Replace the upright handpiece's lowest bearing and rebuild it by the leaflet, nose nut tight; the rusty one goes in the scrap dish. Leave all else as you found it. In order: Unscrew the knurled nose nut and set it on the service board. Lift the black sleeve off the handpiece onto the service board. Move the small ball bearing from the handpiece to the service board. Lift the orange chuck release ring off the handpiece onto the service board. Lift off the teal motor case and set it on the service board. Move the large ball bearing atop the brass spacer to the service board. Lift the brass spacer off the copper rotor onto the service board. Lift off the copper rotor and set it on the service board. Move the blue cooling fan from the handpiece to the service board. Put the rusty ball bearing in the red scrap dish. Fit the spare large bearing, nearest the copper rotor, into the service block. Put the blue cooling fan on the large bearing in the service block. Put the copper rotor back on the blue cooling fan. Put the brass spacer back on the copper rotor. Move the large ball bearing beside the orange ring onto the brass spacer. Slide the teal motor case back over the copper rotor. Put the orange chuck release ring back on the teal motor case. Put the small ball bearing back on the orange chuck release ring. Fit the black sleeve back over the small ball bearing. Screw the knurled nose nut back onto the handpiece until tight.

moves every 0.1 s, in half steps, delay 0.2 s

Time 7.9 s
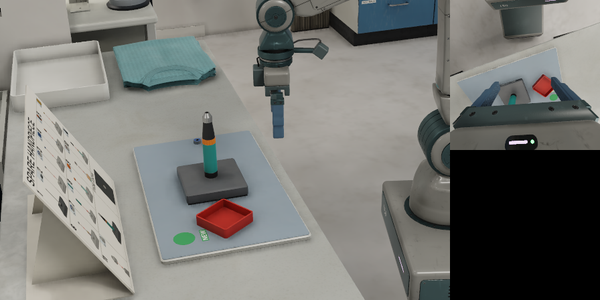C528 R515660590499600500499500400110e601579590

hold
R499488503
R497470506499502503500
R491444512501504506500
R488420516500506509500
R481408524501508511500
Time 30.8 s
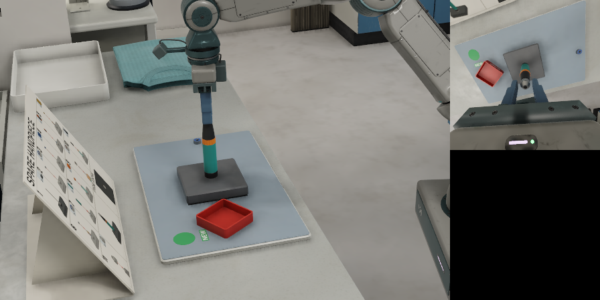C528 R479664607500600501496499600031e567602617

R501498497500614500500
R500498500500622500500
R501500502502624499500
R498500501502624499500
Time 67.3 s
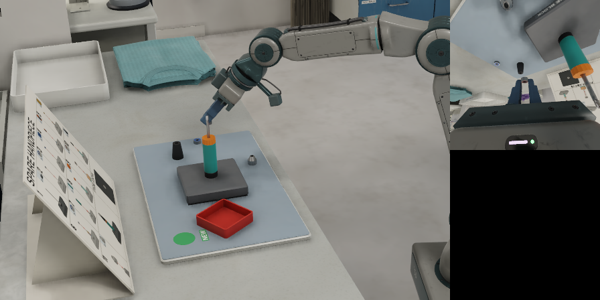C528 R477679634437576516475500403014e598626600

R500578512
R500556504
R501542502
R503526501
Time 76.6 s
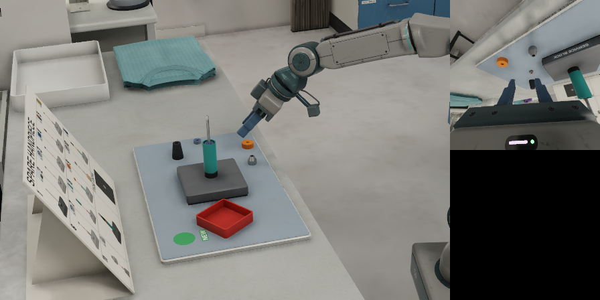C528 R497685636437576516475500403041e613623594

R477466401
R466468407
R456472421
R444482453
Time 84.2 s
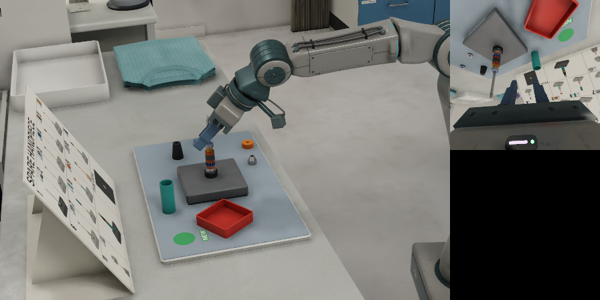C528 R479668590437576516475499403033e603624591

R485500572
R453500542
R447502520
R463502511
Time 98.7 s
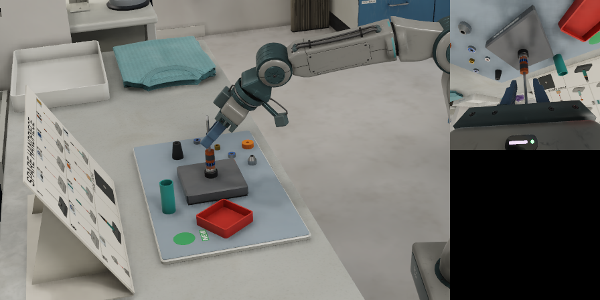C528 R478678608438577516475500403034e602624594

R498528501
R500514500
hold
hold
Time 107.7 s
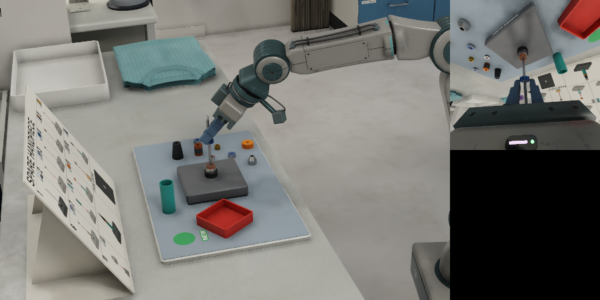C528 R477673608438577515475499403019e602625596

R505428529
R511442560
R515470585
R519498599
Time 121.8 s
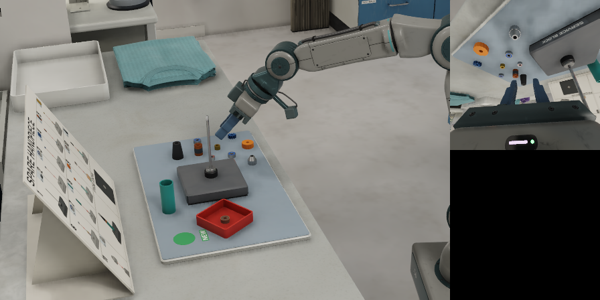C528 R484685635438577515476500403034e603625601

R450508583e448534563
R461516565
R477520540
R488522516
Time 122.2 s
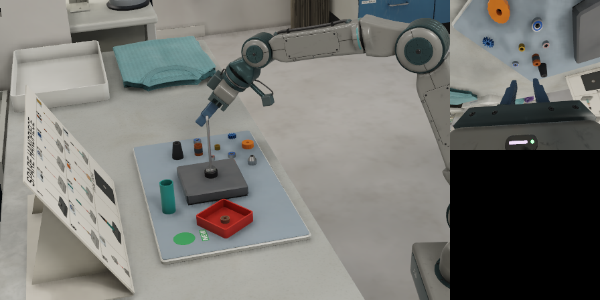C528 R472686655438577516476500403034e590631614

R497514504
hold
R502502499
hold
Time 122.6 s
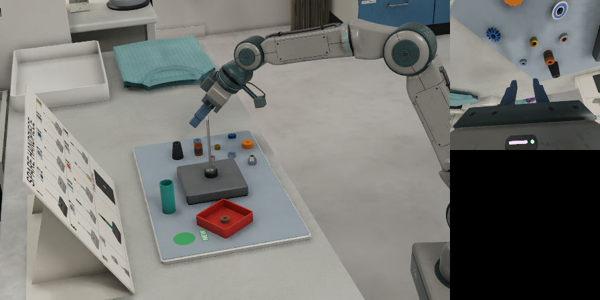C528 R469690660438577516476500403034e586634618

R500500500
hold
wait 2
R497520502
R492540502
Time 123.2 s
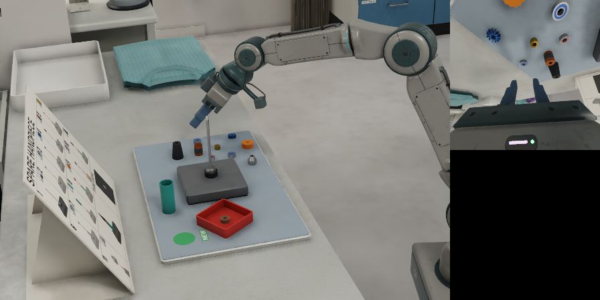C528 R469690660438577516476500403034e586634618

R489552504
R490546503
R497538502
R498528501
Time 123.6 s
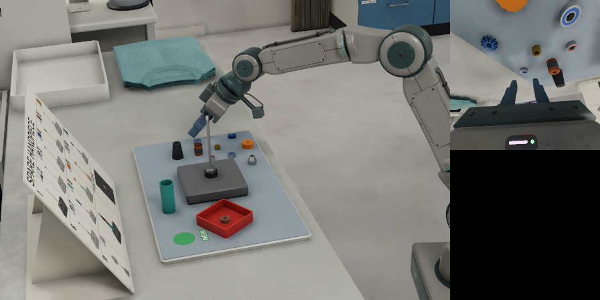C528 R467699661438577516476500403034e584636620

R500514500
hold
hold
R500500500498500501483
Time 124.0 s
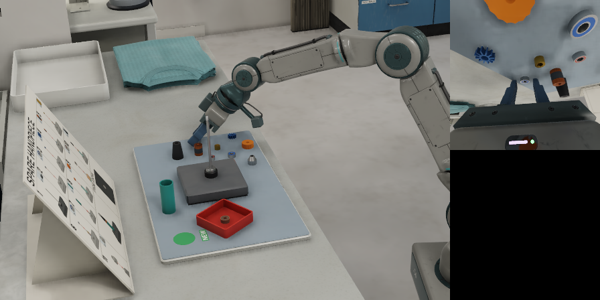C528 R467703661438577516476500403034e583637621

hold
hold
R500500500502500499497
hold
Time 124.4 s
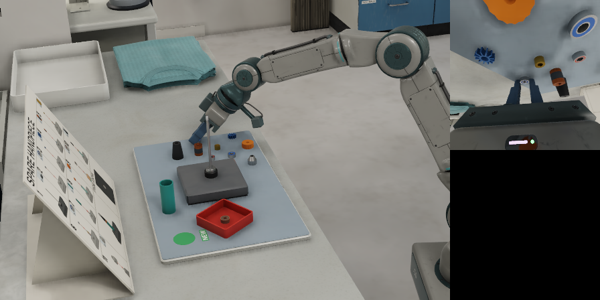C528 R467703661437576515476499403018e583637621

hold
hold
R500500500498500501491
R500500500498500501491
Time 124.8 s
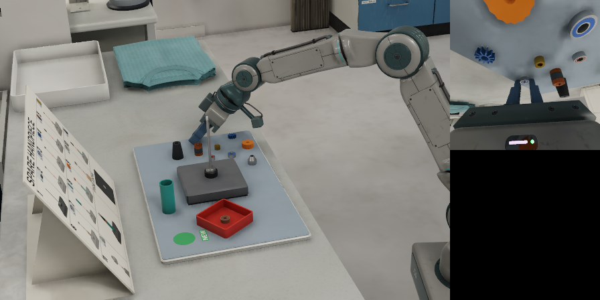C528 R467703661438577516476500403018e583637621

R500500500500500500491
hold
hold
R501480497
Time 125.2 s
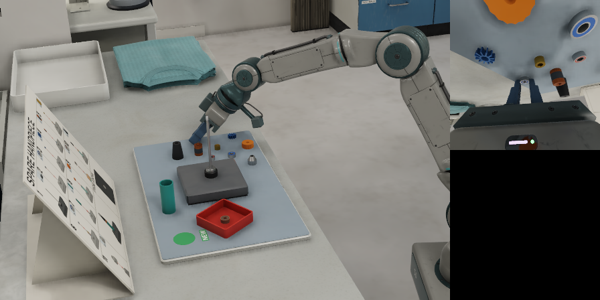C528 R467703661437576516476500403018e583637621

R500456496
R503428489
R503412480
R507402467
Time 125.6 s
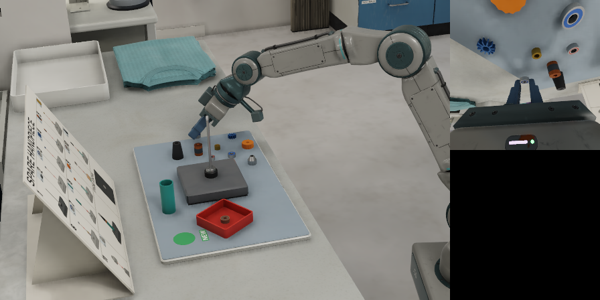C528 R467697660438576516476500403018e584636620

R509404454
R511408446
R512412439
R512418431
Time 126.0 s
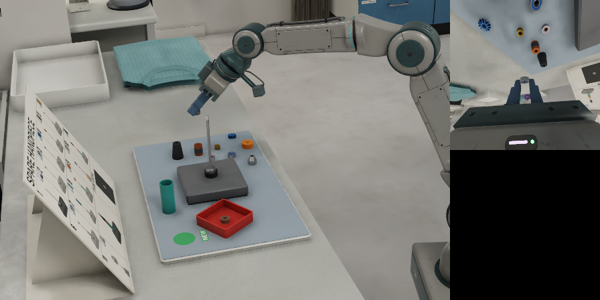C528 R468678653437576516476500403018e587633614

R514422426
R515432421
R518444412
R517460403
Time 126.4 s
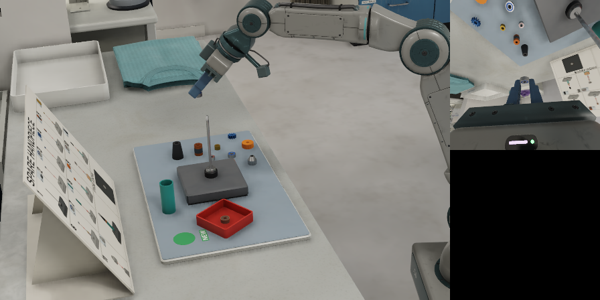C528 R471661638437576516475500403018e591629607

R520472400
R518488405
R518500417
R511516441
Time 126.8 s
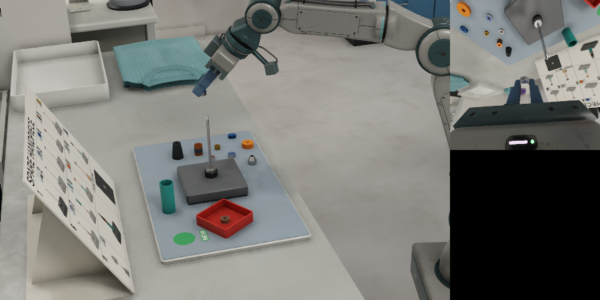C528 R475653619437576516475500403018e597626599

R507528467499500498500
R502530487
R501522497
R500512500
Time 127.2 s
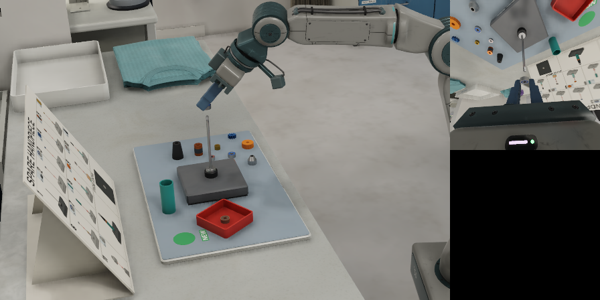C528 R477657608438577516475500403018e601625595

hold
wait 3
R499500503
R499504503
R501506502
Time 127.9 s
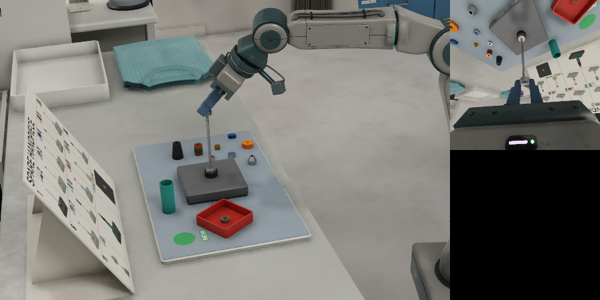C528 R477659608438577515475500403018e601625595

R500508500
R500506500
R500508500
R500508500
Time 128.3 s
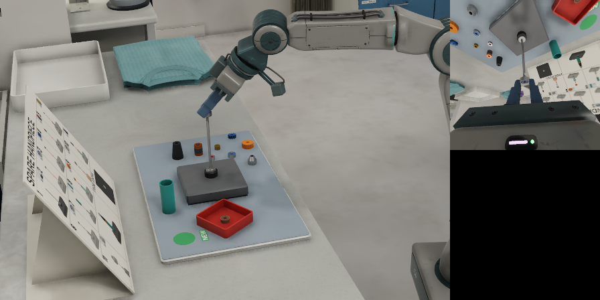C528 R477660608438577515475500403018e601625595

R500506500
hold
hold
hold
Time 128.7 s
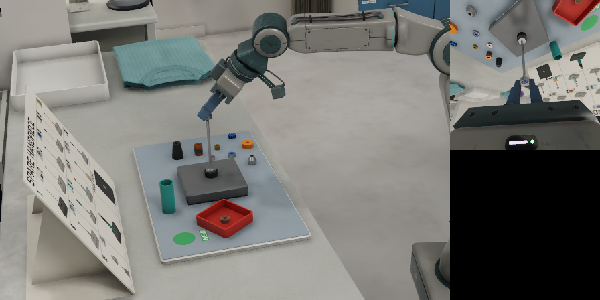C528 R477662608438577515475500403018e601625595

R500522500
R500546500
R500572500
R500584500
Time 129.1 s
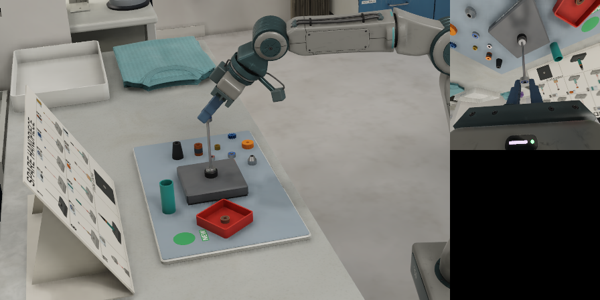C528 R477664608438577515475500403018e601625595

R500588500
R501584502
R503568501
R502548499
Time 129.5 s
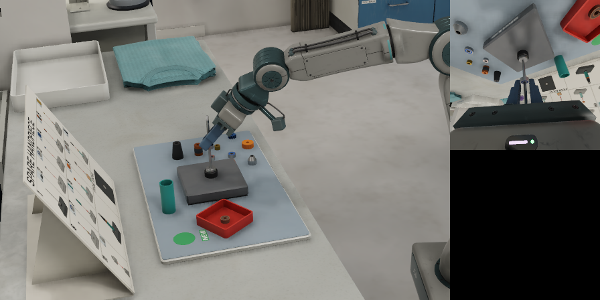C528 R477681608438577516476500403018e601625595

R500530500
R500520500
R500512500
hold
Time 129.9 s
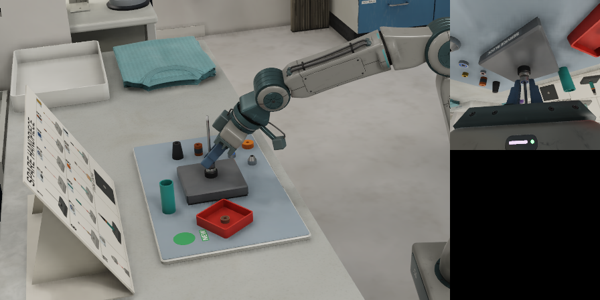C528 R477691608438577515476500403018e599625595

hold
R500502500500500500514
hold
hold
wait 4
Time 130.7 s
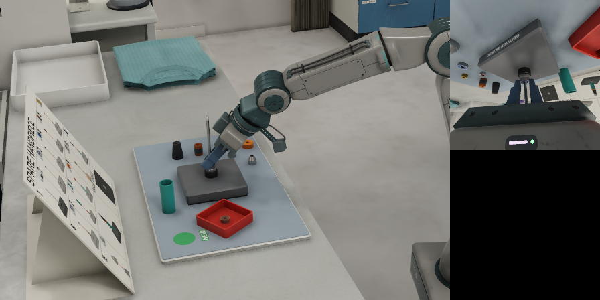C528 R477691608437576515475499403018e599625595

hold
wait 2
R519488497
R537478496
R556466510
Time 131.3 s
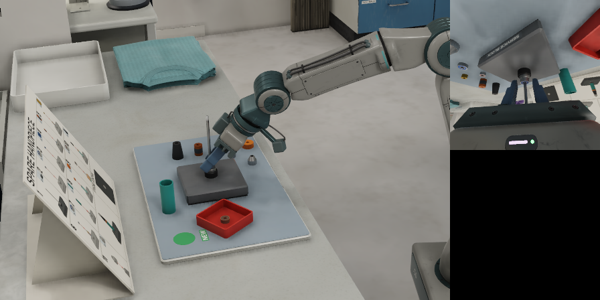C528 R477692608438577515475500403032e600625595

R561468535500500500504
R546480571
R520498594
R503510608
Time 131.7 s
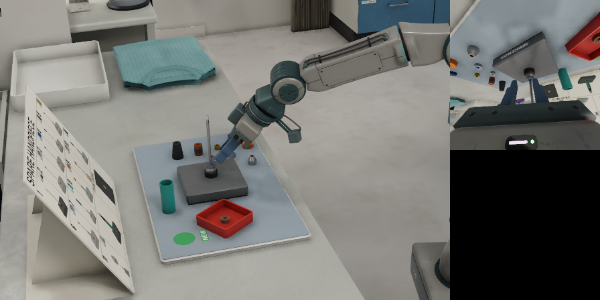C528 R487686611437576516476500403036e609623592

R500510612
R500510612
R501512609
R502510606
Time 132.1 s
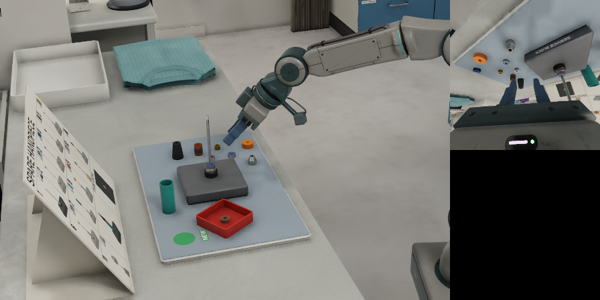C528 R489686631437576515476500403036e608624596

R502510602e474512549
R500508591
R501506575
R500504550
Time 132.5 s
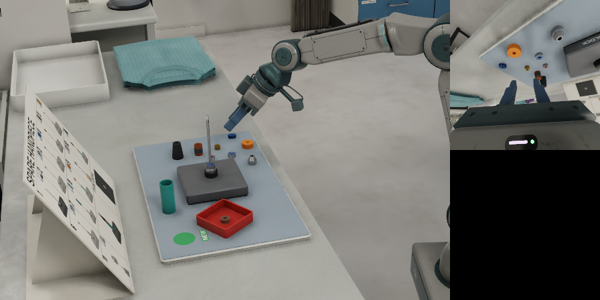C528 R490689653438577515476500403036e602626604

R500504532
R502500515
R500500504
hold
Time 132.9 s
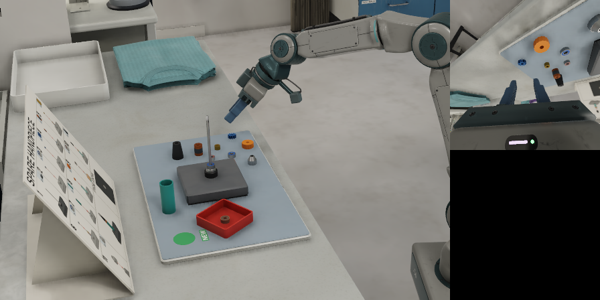C528 R490690665438577516476500403036e599627610

hold
hold
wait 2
R496520500
R494540501
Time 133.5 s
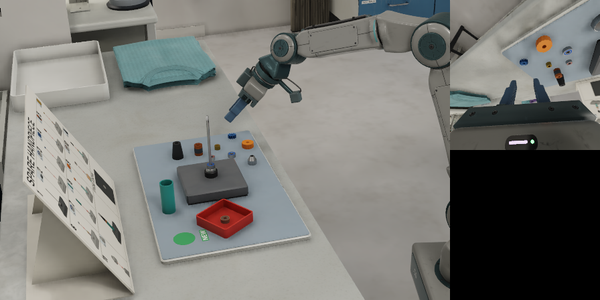C528 R490690666438576516476500403036e599628611

R492550502
R496546500
R497538499
R500530500
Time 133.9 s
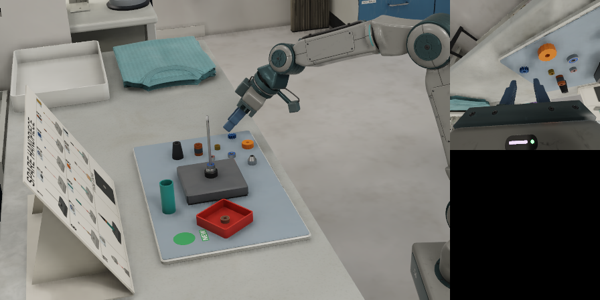C528 R488699666437576516476500403036e597629613

R500514500
R500506500
hold
R500500500500500500483
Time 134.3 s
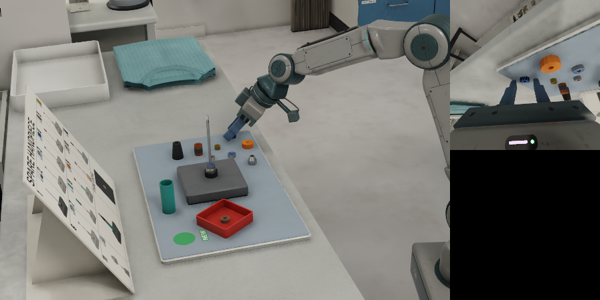C528 R488703666437576516476500403036e596629614

hold
hold
R500500500500500500497
R500500500500500500490
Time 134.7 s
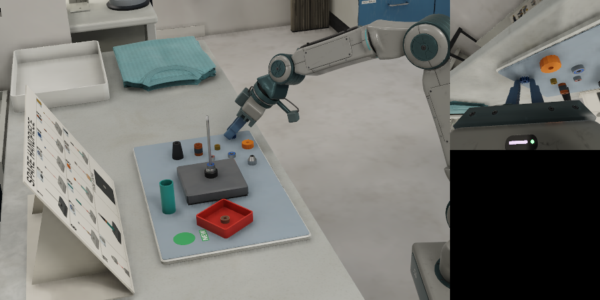C528 R488703666437576516476500403020e596629614

R500500500500500500490
R500500500500500500490
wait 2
R500478500
R500454496
R498424488
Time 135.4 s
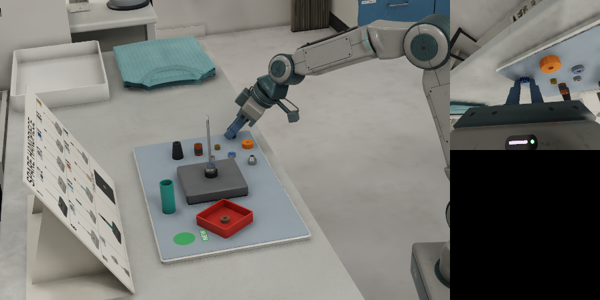C528 R488703666437576516476500403019e596629614

R495408475
R491400459
R489402447
R487408439
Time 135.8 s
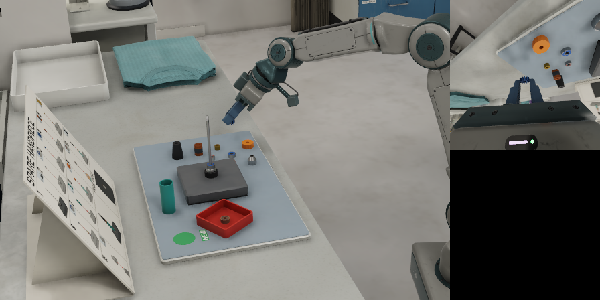C528 R488689663438576516476500403019e598628610

R485414433
R483418425
R483424420
R484434413
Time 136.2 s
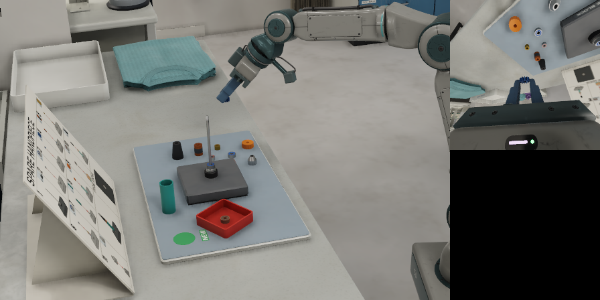C528 R485668649437576516475500403019e601625602

R482446405
R480460399
R479476395
R479490400
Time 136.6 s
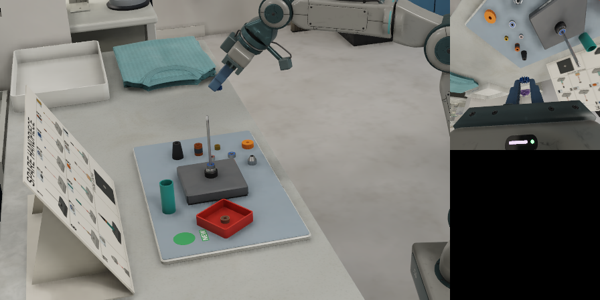C528 R482656633437576516475500403019e602625599

R482500409
R487516436
R493530463
R497532486
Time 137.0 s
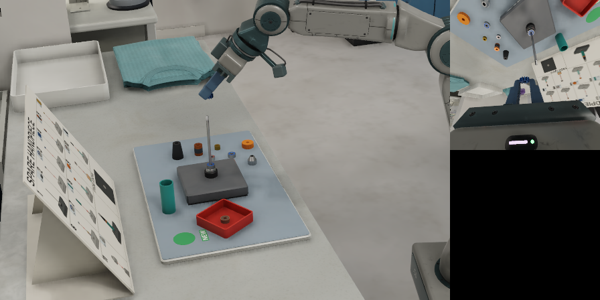C528 R478653613437576516475500403019e601625595

R500522496
R500510500
hold
hold
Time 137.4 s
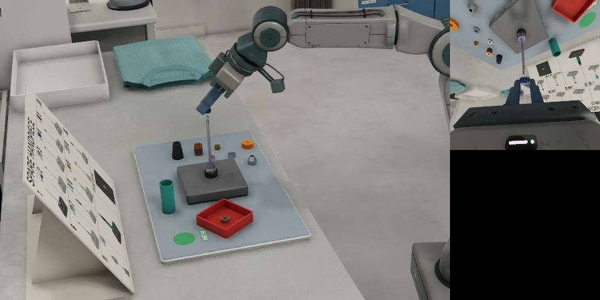C528 R477658608437576516476500403019e601625594

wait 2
R502502499
R502504499
R502506499
R500508500
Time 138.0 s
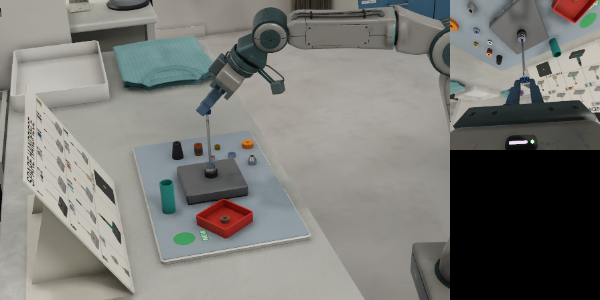C528 R477659608437576516475500403019e601625594

R501508502
R501508502
R500508500
R500508500
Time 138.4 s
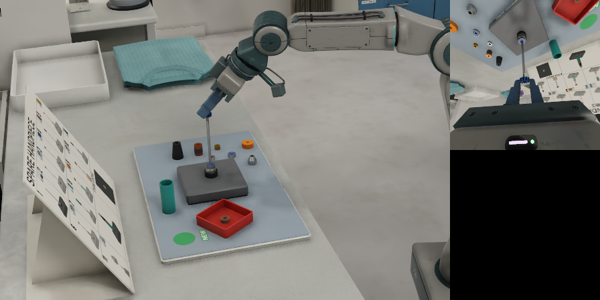C528 R477660608437576516476500403019e601625594

R500504500
hold
hold
R500520500
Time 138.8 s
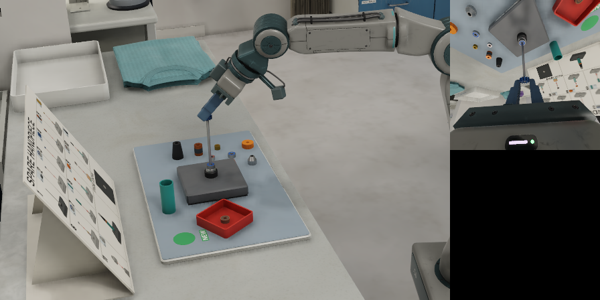C528 R477662608437576516476500403019e602625594

R500544500
R500568500
R503580501
R502584499
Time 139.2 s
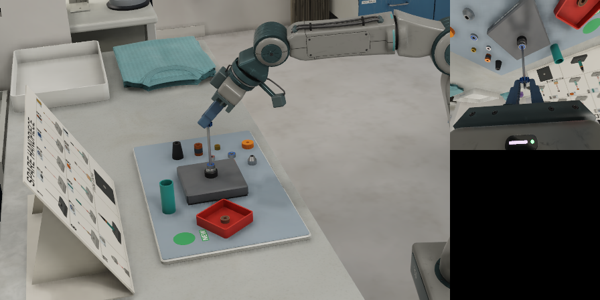C528 R477667608437576516476500403019e602625594

R500578500
R502564499
R500544500
R500528500
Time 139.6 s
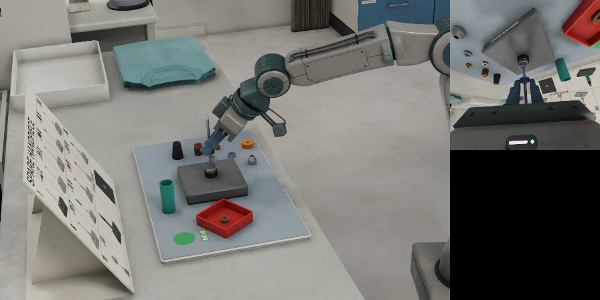C528 R477684608437576516476500403019e601625594

R500520500
hold
hold
R500504500501500497500
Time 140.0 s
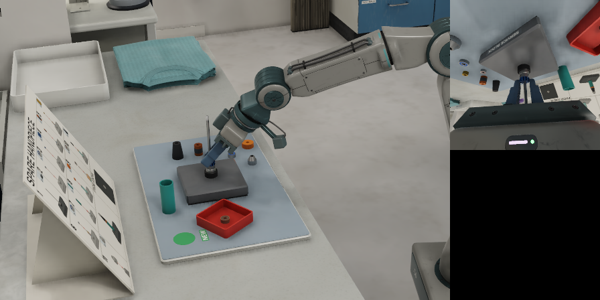C528 R477689608437576515476499403019e600625594

hold
hold
R500500500500500500500
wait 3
R500500500500500500514
hold
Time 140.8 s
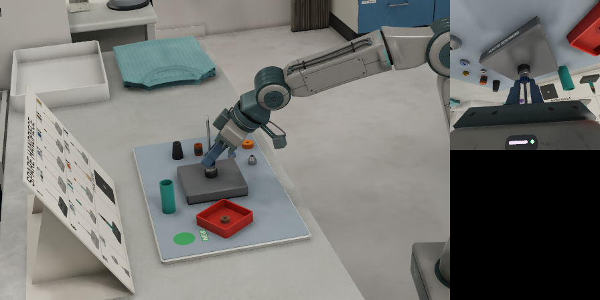C528 R477689608437576516476500403019e600625594

hold
hold
R518494495
R540486494
R564474504
